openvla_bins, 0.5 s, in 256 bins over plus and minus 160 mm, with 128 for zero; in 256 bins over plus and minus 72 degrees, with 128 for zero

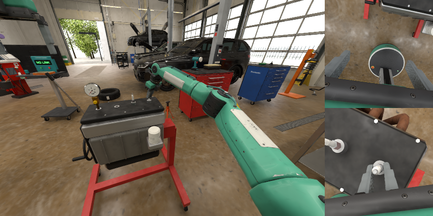R -92 -85 761, -36 68 64, 58 -38 72, 19. L -401 -172 320, 0 88 47, 95 -15 28, 110. Camera 336, 0 -88 -47

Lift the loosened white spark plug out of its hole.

126 129 126 128 180 155 85 128 128 128 128 128 128 255
